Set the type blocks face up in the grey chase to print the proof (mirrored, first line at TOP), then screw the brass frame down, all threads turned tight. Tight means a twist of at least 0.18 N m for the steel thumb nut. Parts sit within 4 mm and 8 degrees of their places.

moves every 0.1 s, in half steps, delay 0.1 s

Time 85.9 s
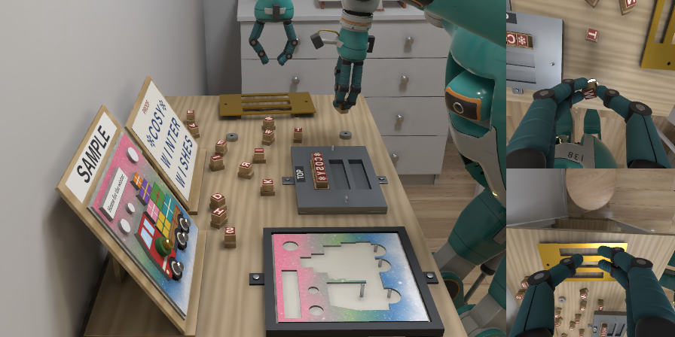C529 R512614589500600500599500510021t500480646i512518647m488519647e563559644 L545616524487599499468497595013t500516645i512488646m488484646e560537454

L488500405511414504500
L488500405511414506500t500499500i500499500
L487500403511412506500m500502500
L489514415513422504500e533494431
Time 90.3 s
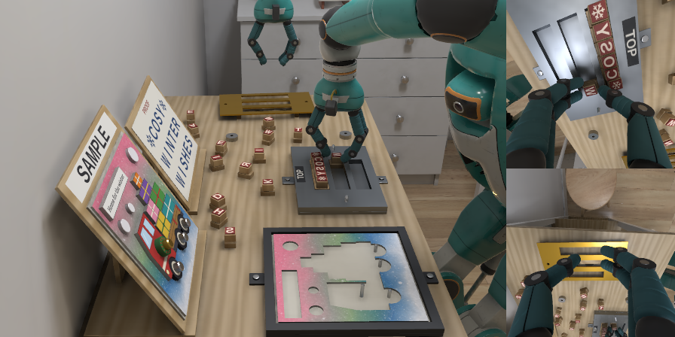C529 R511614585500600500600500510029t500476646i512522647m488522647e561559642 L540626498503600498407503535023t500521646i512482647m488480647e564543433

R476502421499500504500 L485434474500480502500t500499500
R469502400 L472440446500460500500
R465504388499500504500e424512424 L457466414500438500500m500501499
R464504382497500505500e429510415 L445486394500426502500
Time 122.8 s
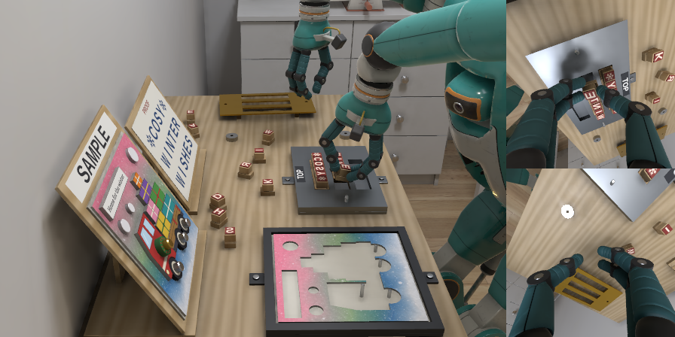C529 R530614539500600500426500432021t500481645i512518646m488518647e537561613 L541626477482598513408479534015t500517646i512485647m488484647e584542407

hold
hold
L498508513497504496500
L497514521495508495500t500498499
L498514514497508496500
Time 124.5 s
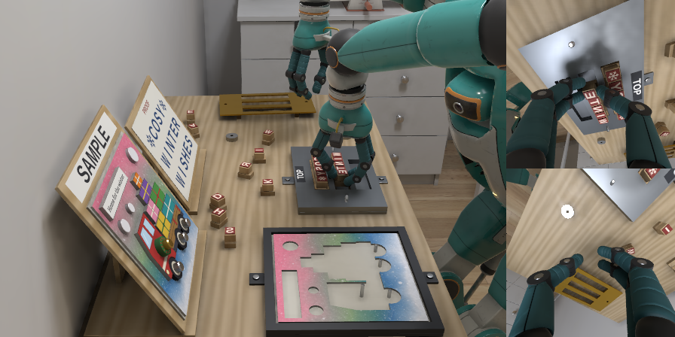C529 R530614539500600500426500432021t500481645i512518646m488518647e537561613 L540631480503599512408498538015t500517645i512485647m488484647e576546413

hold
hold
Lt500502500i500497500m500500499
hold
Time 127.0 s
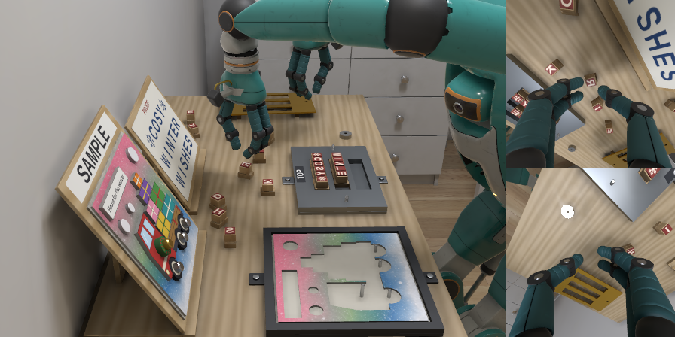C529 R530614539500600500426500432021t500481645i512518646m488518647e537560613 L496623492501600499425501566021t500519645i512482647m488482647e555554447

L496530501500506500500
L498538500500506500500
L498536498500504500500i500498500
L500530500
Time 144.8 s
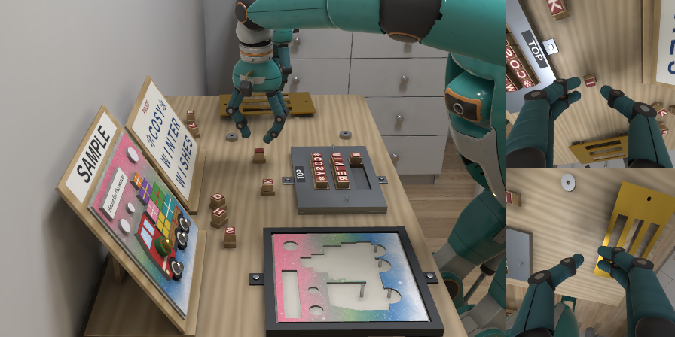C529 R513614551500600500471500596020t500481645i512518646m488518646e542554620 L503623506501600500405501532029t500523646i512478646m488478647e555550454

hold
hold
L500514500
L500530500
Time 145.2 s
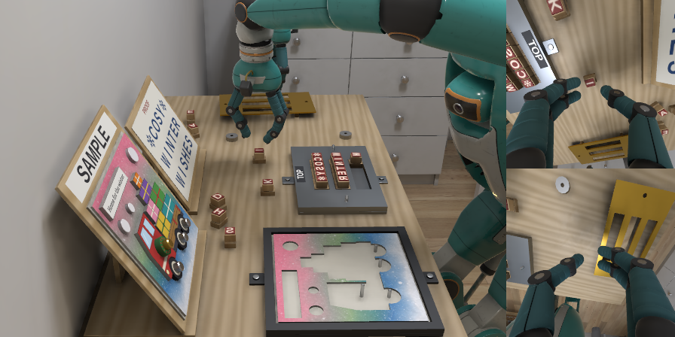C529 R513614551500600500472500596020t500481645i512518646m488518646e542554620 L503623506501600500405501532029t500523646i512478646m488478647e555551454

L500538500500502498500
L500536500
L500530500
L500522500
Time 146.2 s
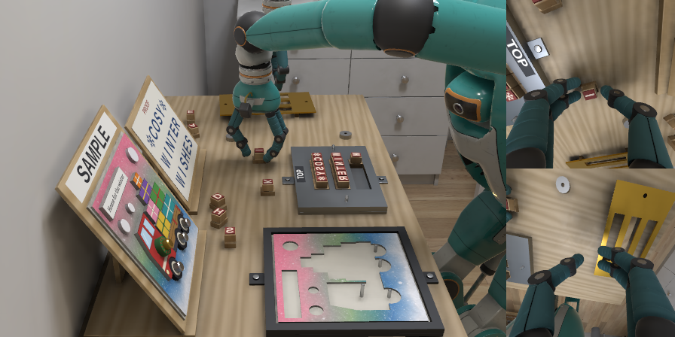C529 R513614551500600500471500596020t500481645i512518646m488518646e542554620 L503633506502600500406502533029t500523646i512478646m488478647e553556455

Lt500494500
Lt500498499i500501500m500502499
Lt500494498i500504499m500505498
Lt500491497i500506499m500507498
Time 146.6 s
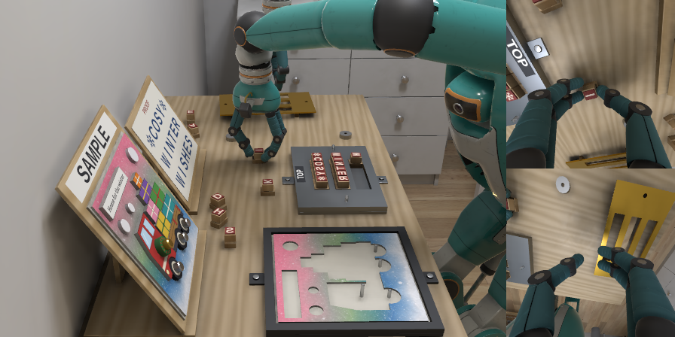C529 R513614551500600500471500596020t500481645i512518646m488518646e542554620 L503633506502600500406502533018t500517645i512482646m488483647e553556455

L500488500t500490496i500508497m500509497
L500468500i500506498
L504446499500500502500t500494498i500502499m500508497e509464494
L511430496t500497499i500499501m500507498e518450489
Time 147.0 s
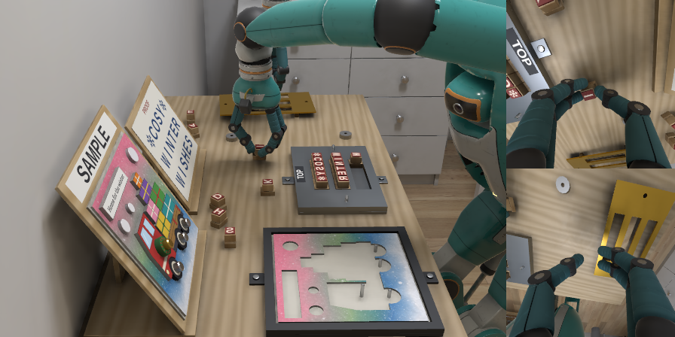C529 R513614551500600500471500596020t500481645i512518646m488518646e542554620 L503628506502600500406502533010t500513644i512489644m488483647e554552454

L536436488501500504500t500498500i500498501
L569462478499500508500i500497501m500506498
R500500500 L596482469500500510500t500499500i500497501m500505499
L614492464500502512500t500499500i500497501m500504499
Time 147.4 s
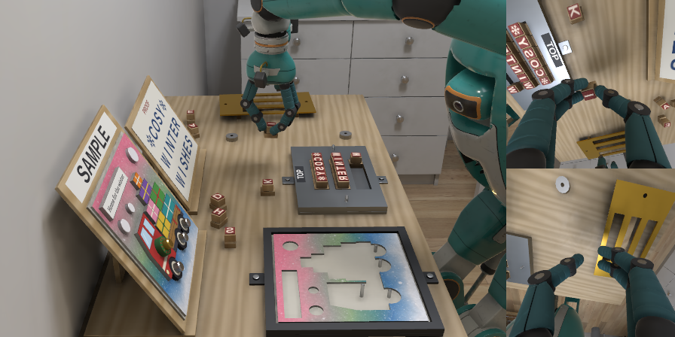C529 R512614551500600500471500596020t500481645i512518646m488518646e542553620 L514617502497600500406497533013t500515645i512487645m488483647e562539442

L623498461498502514500i500497501m500503499
L629502460498502514500t500499500
L622510463500502512500t500500499e556464448
L593532472499502508500
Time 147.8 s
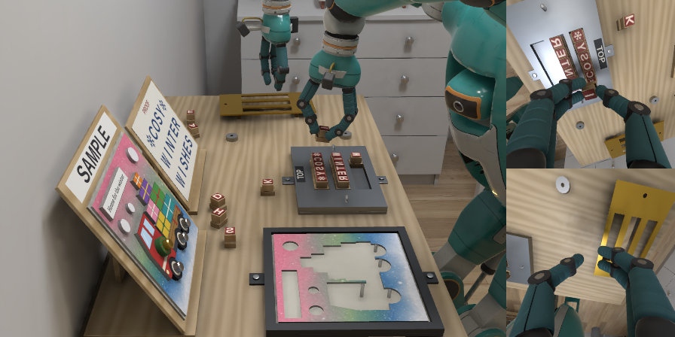C529 R513614551500600500471500596020t500481645i512518646m488518646e542554620 L542617493484599500407485534015t500516646i512484646m488484647e574530428

L562548481499500504500t500499500
L529544491t500497499m500503499
L508532497t500494498i500503499m500506498
L500518500
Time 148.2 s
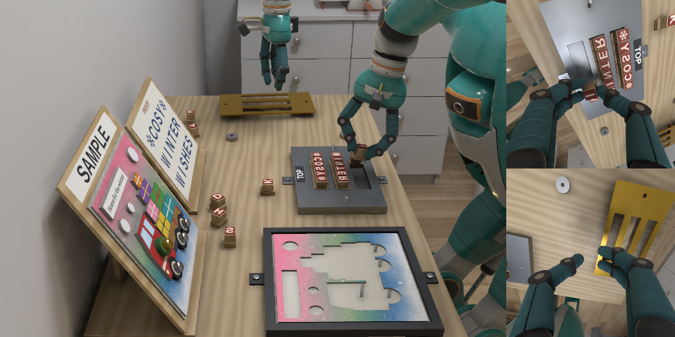C529 R512614551500600500471500596020t500481645i512518646m488518646e542554620 L551625490481598500408483534015t500516645i512484646m488484646e574531426

Lt500496499
Li500501500m500505499
Lt500497499i500499500
Lt500498499m500504499
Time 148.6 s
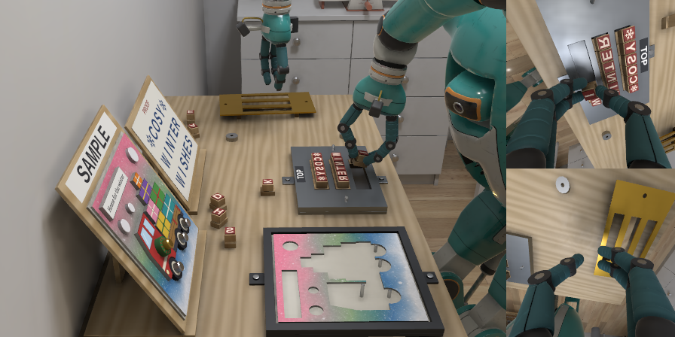C529 R513614551500600500471500596020t500481645i512518646m488518646e542554620 L551626491482598499408483534013t500515645i512487645m488484647e574532426

Lt500499500i500498501
Li500498501m500503499
Lt500499500
L498500502500502500500
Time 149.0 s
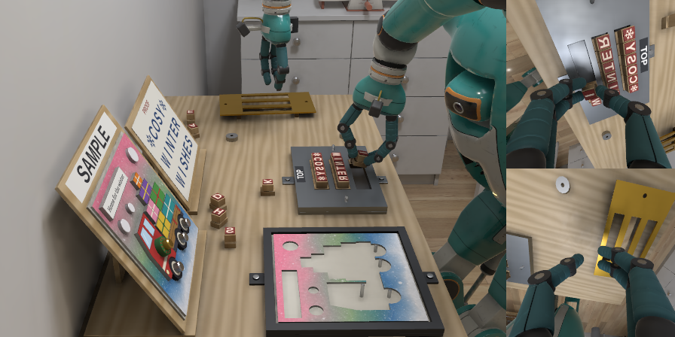C529 R513614551500600500471500596020t500481645i512518646m488518646e542554620 L551626491482598499408483534015t500516646i512485646m488484647e574532426

L496504511500506502500i500499500
L494510515500506502500t500499499m500502499
L496510511500504500500i500499500
L498508502
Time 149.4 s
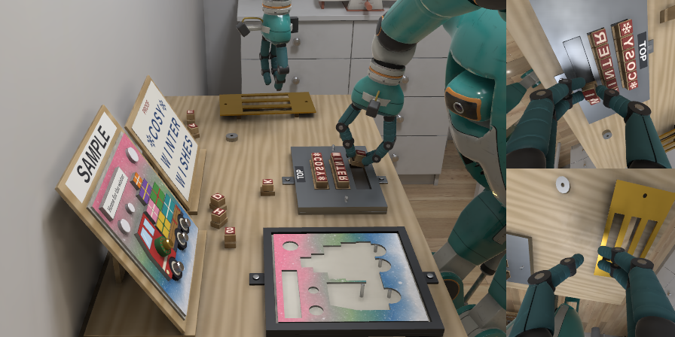C529 R512614551500600500471500596020t500481645i512518646m488518646e542554620 L550628493481598500409483538016t500516645i512484646m488484647e572533428

L502506500500500498500t500498499m500503499
L502504500499500494500t500495498i500503499m500505498
L496502499499500482500t500493498i500504499m500507498
L492502499500500474500t500493498i500505499e490514502
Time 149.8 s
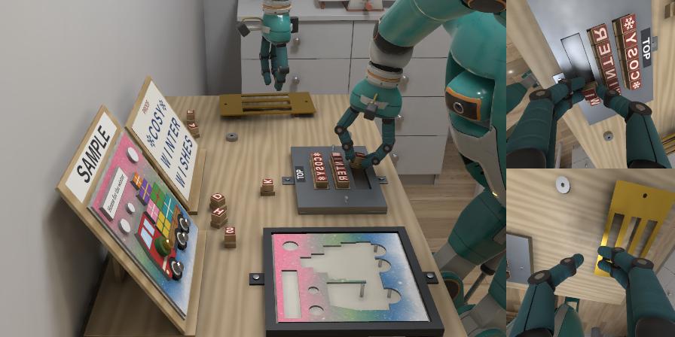C529 R513614551500600500471500596020t500481645i512518646m488518646e542554620 L550629493485599500408486538014t500516645i512485646m488484646e571534428

L494504501500500478500i500503499m500507498e490512504
L496506503500500488500t500496499i500501500m500506498
L498506502t500498500i500498501m500505499
L500504502t500499500i500497501
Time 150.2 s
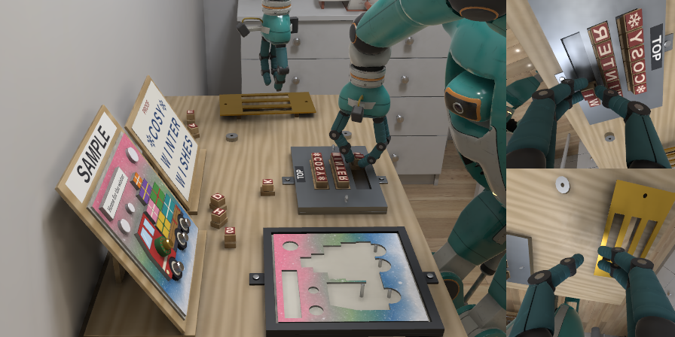C529 R512614551500600500471500596020t500481645i512518646m488518646e542554620 L549630493498600500407499538012t500515645i512488645m488483647e569536429

L500504502500500502500t500499500m500504499
L500502500t500499500i500497501
Lt500500499m500503499
hold
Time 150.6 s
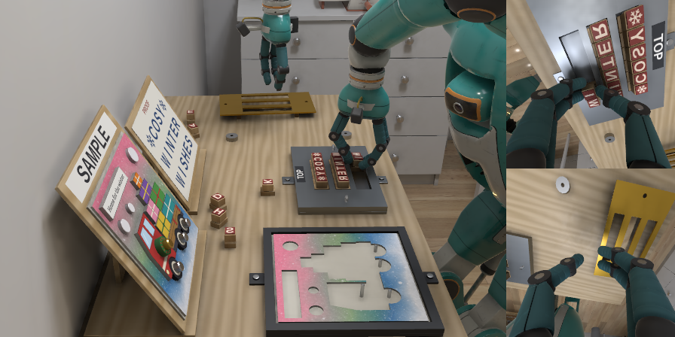C529 R513614551500600500471500596020t500481645i512518646m488518646e542554620 L549630493498600500407498538015t500516646i512485646m488484647e569537429

Lt500499499i500499500
Lt500499500
Rt500496500i500503500m500504500 Lm500502500
Lt500499500m500501500
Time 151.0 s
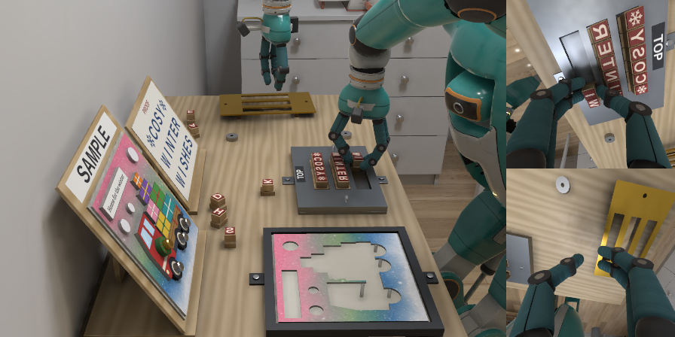C529 R513614551500600500471500596021t500481646i512519646m488518646e542554620 L549630493498600500407498538016t500517646i512484646m488484647e569537429

Lt500501500i500499500m500499500
Lt500502500i500498500m500498500
hold
hold
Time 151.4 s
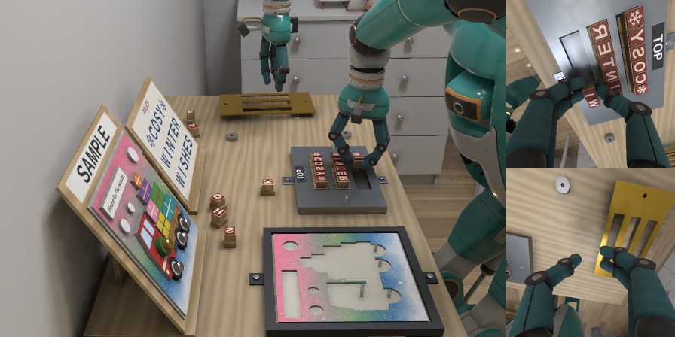C529 R513614551500600500471500596027t500477646i512521647m488522646e542554620 L549630493498600500407498538018t500517645i512482647m488482647e569536429

R498500498500498502500 L500494500t500502500
R489500498498486502500 L500476500
R479502495499468504500 L498456498500506500500
R464502494501450506500 L489436494500520500500
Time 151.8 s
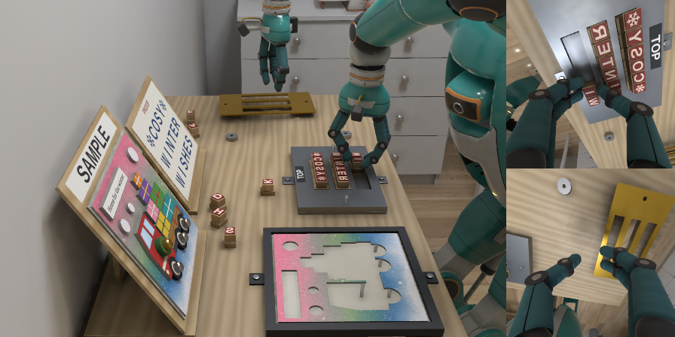C529 R511614551499600500464500593027t500477646i512521647m488522646e542554619 L549627493498600500408498538020t500519645i512482647m488482647e571535428

R454502492503434508500 L477434486500540498500
R447504489503424508500 L461458476498562498500e510504478
R443504487504418510500 L452486470498578500500e501518482
R441504488506414511500 L448496468498586500500e495526483
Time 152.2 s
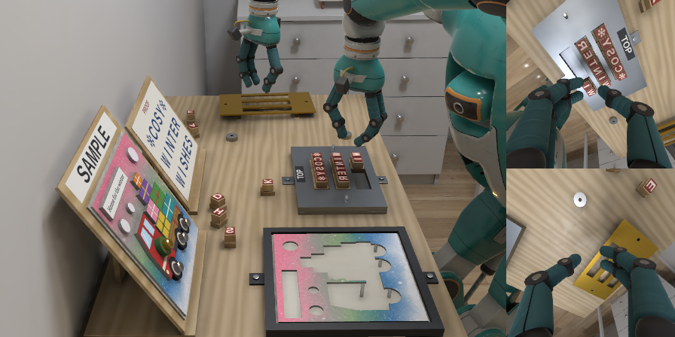C529 R501614549494600500423496564027t500477646i512521647m488522646e538557615 L543616489498600500427499568021t500519645i512482647m488482647e573535424

R441504490508414511500 L448496468498590500500e493530483
R441504490510416510500 L448494466498588500500e494526487
R441506488510416510500 L448496466498588500500e494524489
R441502488512416512500 L448496468498588500500
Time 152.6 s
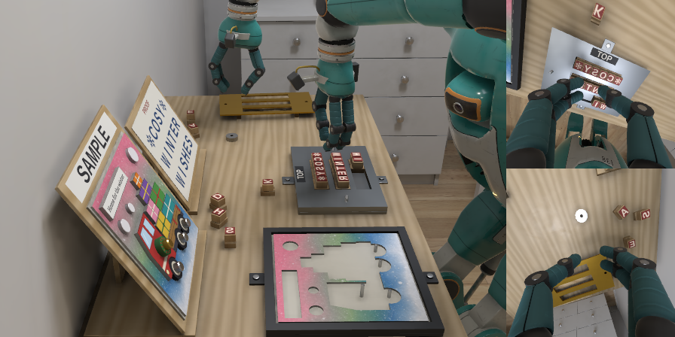C529 R488615547487599499401487506027t500477646i512521647m488522646e535559609 L531615482499600500483500599021t500519645i512482647m488482647e572541421

R441502488514414512500 L448496468498588500500
R443504487516416511500e489504471 L448498470500588500500
R443504489516416511500e489500469 L450496470500584502500
R443504489518416511500 L457496473500574502500
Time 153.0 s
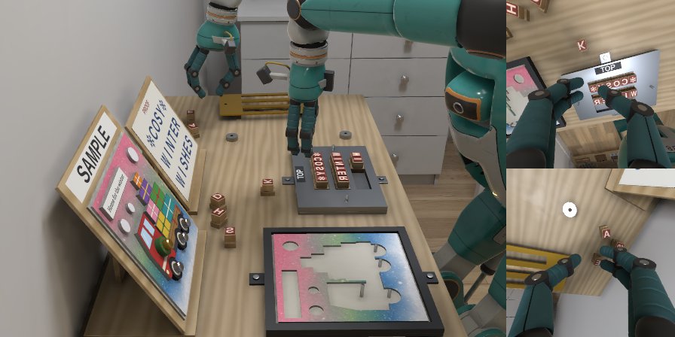C529 R473616544479598499423483438027t500477646i512521647m488522646e532561603 L519614475500600500553500585021t500519645i512482647m488482647e570547420

R443506489518420511500 L466496477498560500500
R450516490516432509500 L475500486498542500500
R456524493514448508500 L485500493500526500500
R473528495509470505500
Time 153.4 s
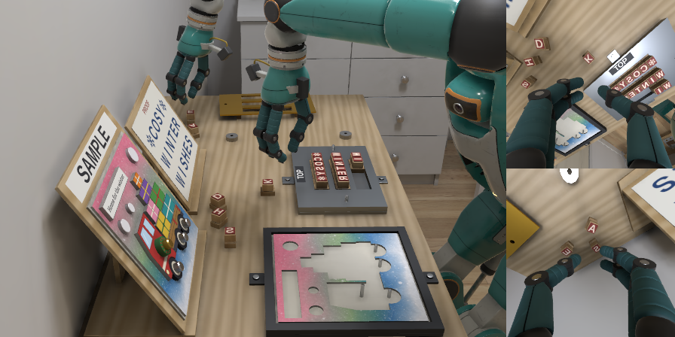C529 R462619542473596498464488407027t500477646i512521647m488522646e530564596 L513614471500600500578500562021t500519645i512482647m488482647e568550420

R487524496503488504500
R494512499
R498504502500500500500
hold
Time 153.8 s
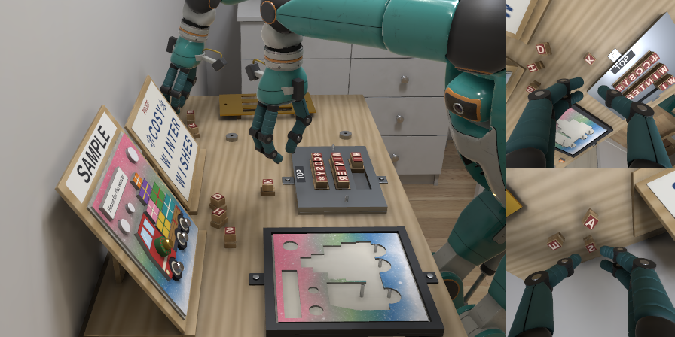C529 R460622541472596498470489405027t500477646i512521647m488522646e529566595 L513614471500600500579500562021t500519645i512482647m488482647e568550420

hold
hold
R496512499500496500500
R492528499500492500500
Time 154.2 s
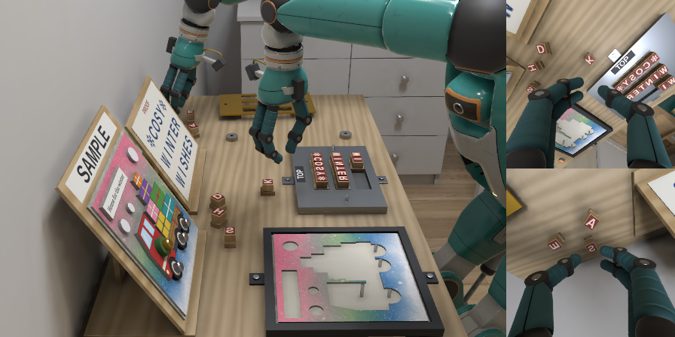C529 R459623541473596498471489405027t500477646i512521647m488522646e529567594 L513614471500600500579500562021t500519645i512482647m488482647e568550420

R489536498500492500500
R487534498500494500500
R490530500
R494522499
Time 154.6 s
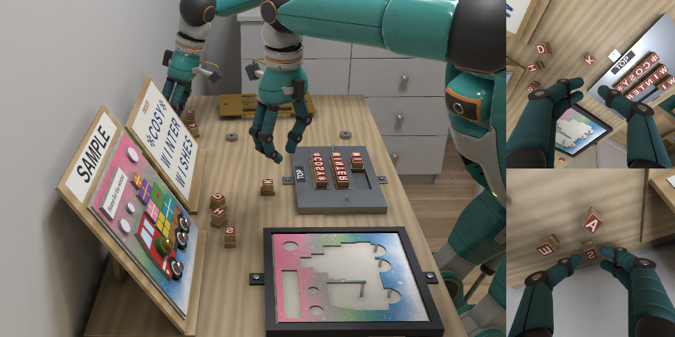C529 R457631541473596496475489404027t500477646i512521647m488522646e528571593 L513614471500600500579500562021t500519645i512482647m488482647e568550420

R498510500
hold
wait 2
Rt500505500i500495500m500496500
hold
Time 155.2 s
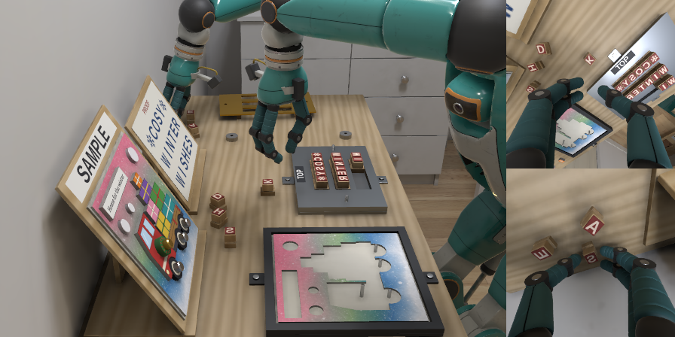C529 R457632541473596496475489404027t500477646i512521647m488522646e528572593 L513614471500600500579500562021t500519645i512482647m488482647e568550420

Rt500505500i500495500
Rt500504500i500496500m500496500
Rm500496500
Rt500505498i500496499m500497499
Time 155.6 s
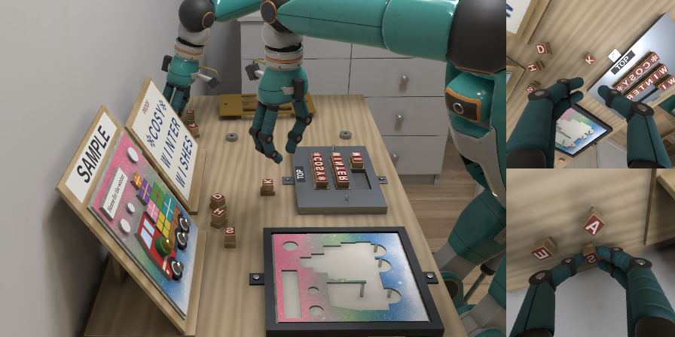C529 R457632541473596496475489404015t500484646i512516647m488516646e528572593 L513614471500600500579500562021t500519645i512482647m488482647e568550420

Rt500511496i500491497m500493498
Rt500513495i500490496m500492497
R502492500t500509496m500495498
R506476501t500507497i500491497m500498499e503480506
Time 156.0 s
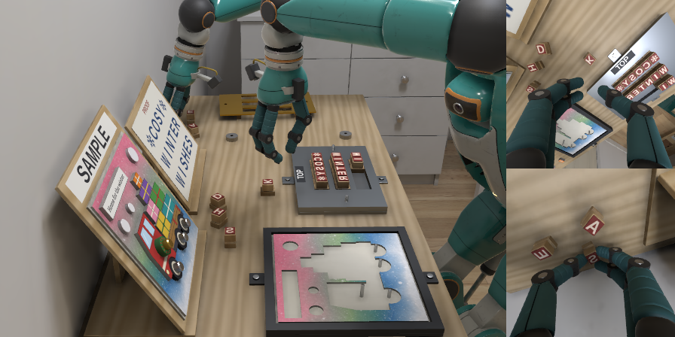C529 R457632541473596496475489404009t500488644i512515647m488511644e528571593 L513614471500600500579500562021t500519645i512482647m488482647e568550420

R514456500t500504499i500493498m500501501
R522440496500496500500t500501500i500495499m500503502
R540442483500486500500
R561454463500470498500t500501500i500496499m500503501
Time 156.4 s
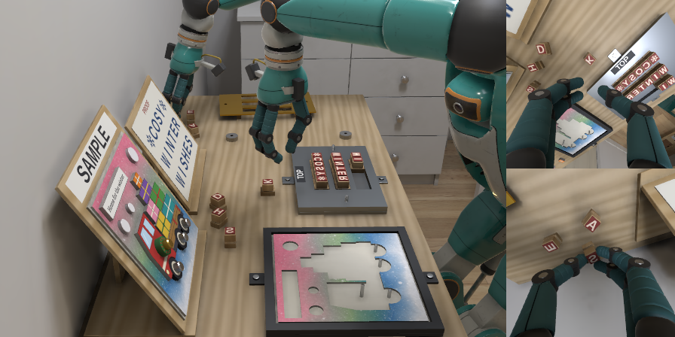C529 R462620539473596495479489403011t500486645i512516647m488513646e530565596 L513614471500600500579500562021t500519645i512482647m488482647e568550420

R576472444502456498500m500501500
R586486431502448498500t500501500m500501500e505486507
R587500428500446500500t500501500i500497499m500501500
R584512431498448500500
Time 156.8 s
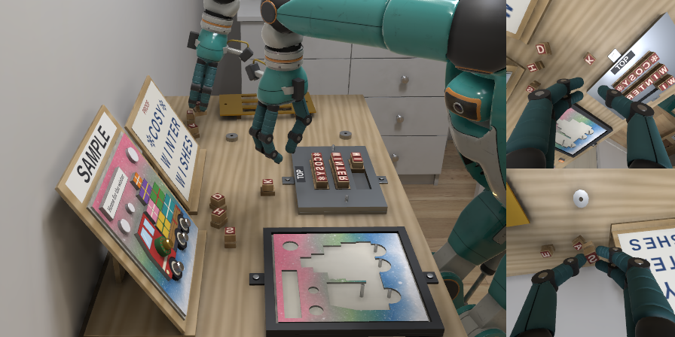C529 R478616527476596488510490401012t500485646i512515647m488514646e531562598 L513614471500600500579500562021t500519645i512482647m488482647e568549420

R566528446498458500500t500500499m500501500
R537546469500474500500i500498499m500501500
R514550487
R505542495500496498500t500502500i500497499
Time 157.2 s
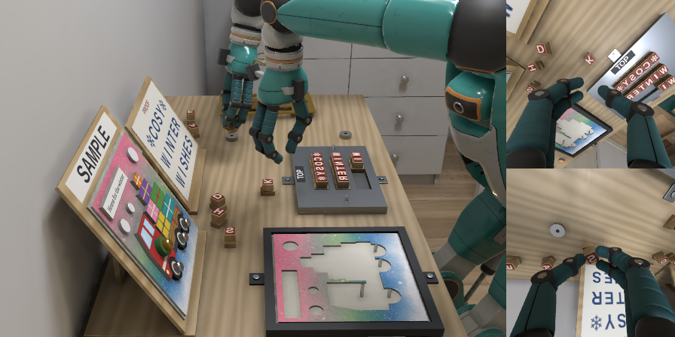C529 R490624518480596482536490407014t500484645i512515647m488515646e530567597 L513614471500600500579500562021t500519645i512482647m488482647e568550420

R500522498t500506498i500495498m500497499
R500510500t500509497i500493497m500495498
Rt500507498
Rt500505498i500494498m500498499
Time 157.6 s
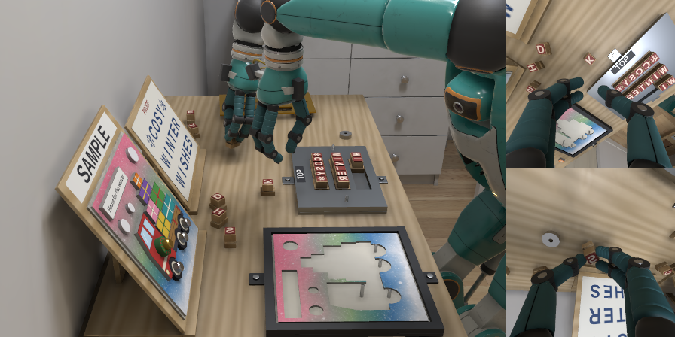C529 R490628517480596481537489408010t500487645i512515646m488512645e530568597 L513614471500600500579500562021t500519645i512482647m488482647e568549420

R498500502t500503499m500500501
Ri500495499m500501501
Rt500502500m500501501
Rt500501500i500496499m500501500
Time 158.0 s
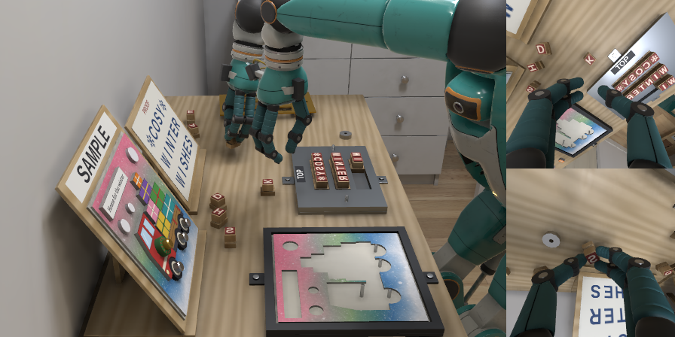C529 R490628517480596481536489407011t500486645i512516647m488513646e530568598 L513614471500600500579500562021t500519645i512482647m488482647e568549420

Rt500501500m500502500
R500500500498500500500t500500499i500497499
R499504504493500497500m500502501
R499506504491500497500
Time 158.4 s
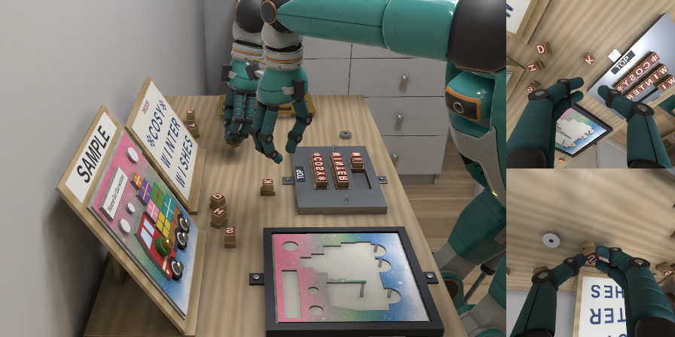C529 R490628517481596480536488408013t500485645i512515647m488514646e530569599 L513614471500600500579500562021t500519645i512482647m488482647e568549420

R500508502t500503499
R500508500t500506498i500494498m500497499
R500504500t500507498m500496498
R500500500500500498500t500505499e500494498
